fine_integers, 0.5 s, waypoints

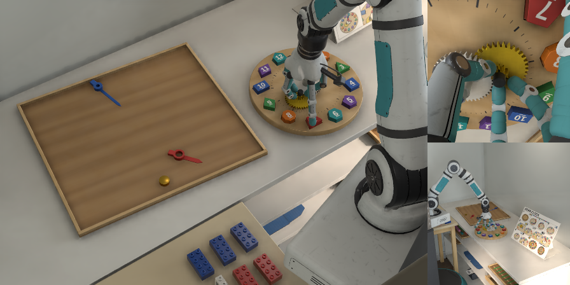R 443 -272 49, 4 -1 -100, 82 57 2, 20, tips 0 -19 146, 98 -32 141, 12 15 146, -9 13 146, -91 -29 144. Base. Camera -101 772 1316, 38 -48 -79, -77 -64 2
44295,-27165,4863,14395,27461,101,2003,0,-1873,14568,9804,-3177,14121,1160,1520,14629,-941,1318,14581,-9060,-2927,14407,0,0,0

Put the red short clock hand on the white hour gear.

45911,-22969,9737,17051,25948,212,2259,0,-1955,14671,11209,-3645,13014,1111,1604,14697,-1160,1550,14678,-11201,-3624,13036,2,5,1
